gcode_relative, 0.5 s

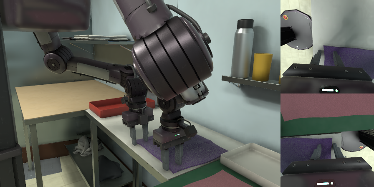R 320 -231 15, 6 0 -100, -98 19 -6, 40. L 356 -41 14, 5 -5 -100, 98 -19 6, 40. Base. Camera -168 -621 388, 65 72 -24, 74 -67 0

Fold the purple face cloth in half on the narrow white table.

T1 G91 G1 X9.9 Y-1.7 Z-1.0 A-0.1 B-3.6 C-0.1 S8.3
T2 G91 G1 X9.6 Y-3.0 Z-0.5 A-0.5 B-2.9 C0.0 S6.6
